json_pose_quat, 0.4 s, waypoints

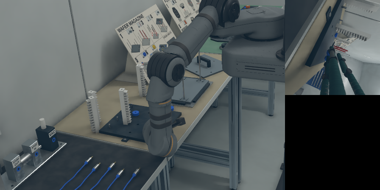R 423 172 34, 53 -79 -29, 80 36 47, 31. Base. Camera -254 1369 841, 46 -77 -45, -88 -46 -10
{"arm": {"position": [0.423, 0.172, 0.034], "rotation": [0.579, 0.547, 0.589, -0.136], "gripper": 0.031}, "base": [0.000, 0.000, 0.000]}

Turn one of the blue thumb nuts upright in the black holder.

{"arm": {"position": [0.424, 0.172, 0.031], "rotation": [0.582, 0.545, 0.589, -0.135], "gripper": 0.046}}
